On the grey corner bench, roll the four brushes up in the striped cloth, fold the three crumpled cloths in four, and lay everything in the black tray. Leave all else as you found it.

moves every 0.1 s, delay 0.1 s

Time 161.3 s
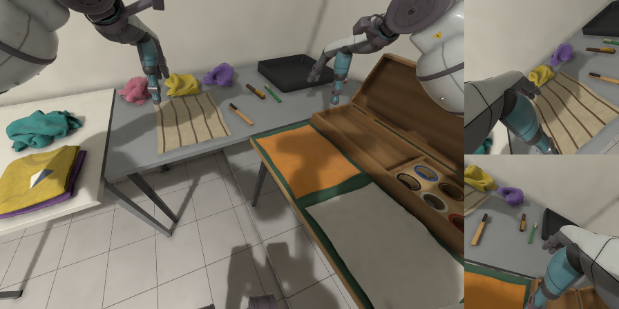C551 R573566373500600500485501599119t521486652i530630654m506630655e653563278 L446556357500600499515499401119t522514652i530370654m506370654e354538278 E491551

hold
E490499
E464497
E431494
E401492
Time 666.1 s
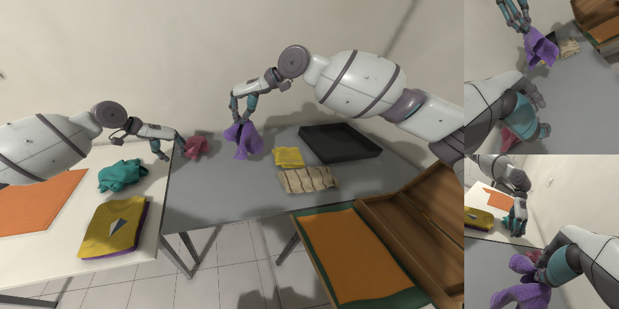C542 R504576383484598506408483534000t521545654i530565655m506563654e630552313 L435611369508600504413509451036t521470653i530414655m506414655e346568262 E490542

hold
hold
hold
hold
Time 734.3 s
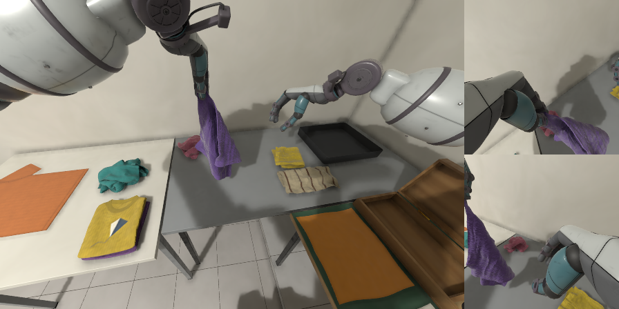C542 R542577377453587487459491591040t521527653i530588654m506589654e657554279 L476544368501599513503513401000t520452654i529437655m506439654e373531297 E490542

R505507502499498502500 L502497502501500501500
R503503501 L500498501501500501500
Le501496500
L500499500
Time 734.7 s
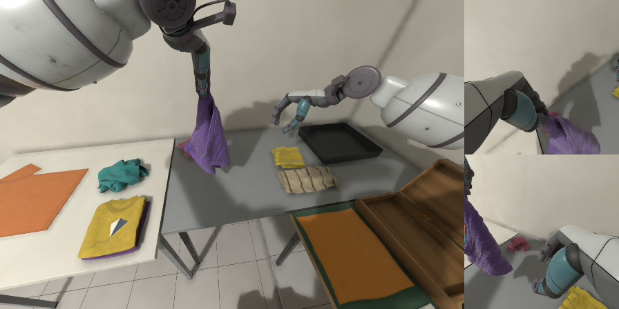C542 R544579378451586486458491590040t521527653i530588654m506589654e657555278 L476543368500599514503514401000t520452654i529437655m506439654e374531297 E490542

hold
hold
hold
hold
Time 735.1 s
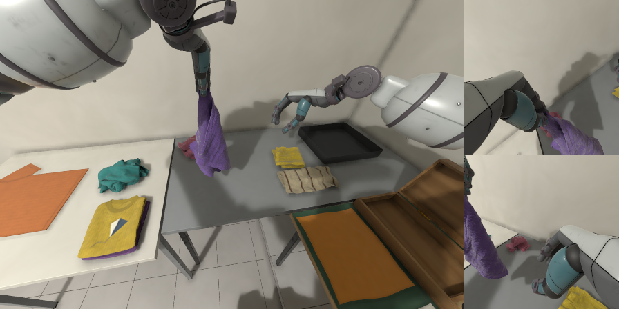C542 R544579377452586486458491590040t521527653i530588654m506589654e657555278 L476543368500599514503514401000t520452654i529437655m506439654e374530297 E490542

hold
hold
hold
hold
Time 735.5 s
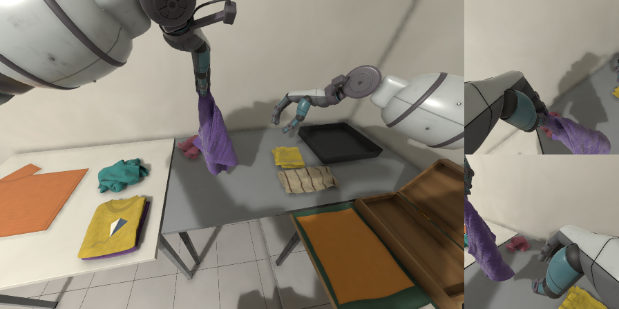C542 R544579377452586486458491590040t521527653i530588654m506589654e657555278 L476543368500599514503514401000t520452654i529437655m506439654e374530297 E490542

hold
hold
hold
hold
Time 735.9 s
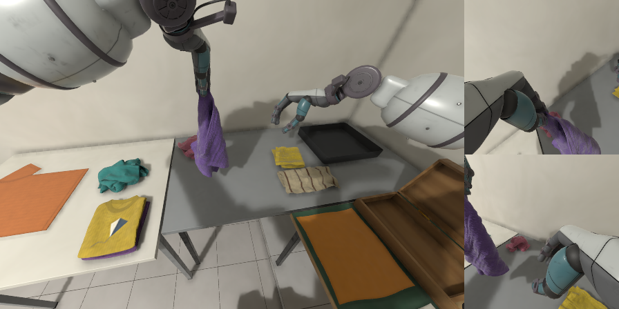C542 R544579377452586486458491590040t521527653i530588654m506589654e657555278 L476543368500599514503514401000t520452654i529437655m506439654e374530297 E490542

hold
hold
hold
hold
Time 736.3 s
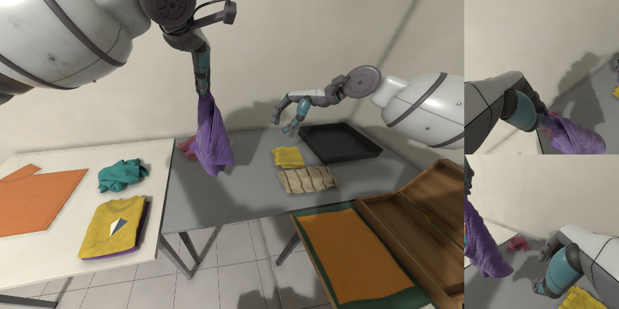C542 R544579377452586486458491590040t521527653i530588654m506589654e657555278 L476543368500599514503514401000t520452654i529437655m506439654e374530297 E490542

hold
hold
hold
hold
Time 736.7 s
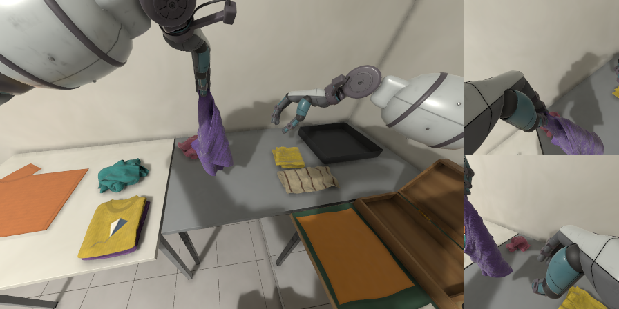C542 R544579377452586486458491590040t521527653i530588654m506589654e657555278 L476543368500599514503514401000t520452654i529437655m506439654e374530297 E490542

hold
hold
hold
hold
